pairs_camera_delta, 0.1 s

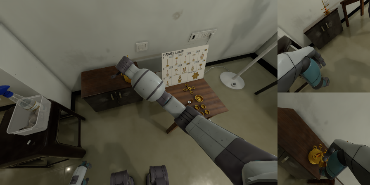R -73 -139 840, 27 43 86, -33 -80 50, 15, tips 22 34 153, 23 82 155, 9 56 79. L -339 539 700, 0 54 84, 12 84 -53, 45, tips 21 -25 153, 30 -91 154, 6 -91 154. Base. Head -7 58. Camera 1215, 0 -53 -85

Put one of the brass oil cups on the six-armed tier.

R: position x=-27 y=-42 z=+34 rotation rx=+0.0 ry=-1.4 rz=-0.8 grip=-15 thumb thumb_x=+1 thumb_y=+9 thumb_z=-2 index index_x=+1 index_y=-10 index_z=-2 middle middle_x=+0 middle_y=+0 middle_z=+0 | L: position x=+0 y=+0 z=+0 rotation rx=+0.0 ry=+0.1 rz=+0.0 grip=+1 thumb thumb_x=+0 thumb_y=+0 thumb_z=+0 | base forward=+0 left=+0 turn_left=+0.0 | head pan=+0.2 tilt=+0.0
